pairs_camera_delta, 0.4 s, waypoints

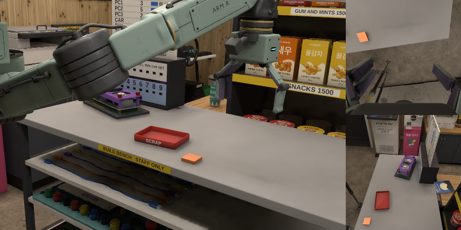R 157 -20 789, -4 96 28, 72 22 -66, 120. Base. Camera 400, 4 -96 -29

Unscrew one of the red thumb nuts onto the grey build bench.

position x=+0 y=+0 z=-1 | base forward=+34 left=+29 turn_left=+0.0
